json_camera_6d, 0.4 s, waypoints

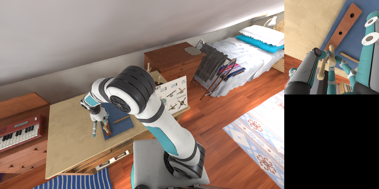R -291 194 770, 0 61 79, 100 -4 3, 15, tips 0 -15 146, 113 -36 129, 10 13 146, -9 13 146, -111 -36 131. Base. Camera 828, 0 -62 -79
{"arm": {"position": [-0.291, 0.194, 0.770], "rotation": [-0.053, -0.788, 0.613, 0.999, -0.040, 0.035], "gripper": 0.015, "thumb": [0.000, -0.015, 0.146], "index": [0.113, -0.036, 0.129], "middle": [0.010, 0.013, 0.146], "ring": [-0.009, 0.013, 0.146], "little": [-0.111, -0.036, 0.131]}, "base": [0.000, 0.000, 0.000]}

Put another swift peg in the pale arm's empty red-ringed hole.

{"arm": {"position": [-0.291, 0.194, 0.770], "rotation": [-0.053, -0.789, 0.613, 0.999, -0.040, 0.035], "gripper": 0.002, "thumb": [0.000, -0.005, 0.140], "index": [0.109, -0.035, 0.132], "middle": [0.005, 0.006, 0.141], "ring": [-0.003, 0.005, 0.141], "little": [-0.110, -0.036, 0.132]}, "base": [0.000, 0.000, 0.000]}
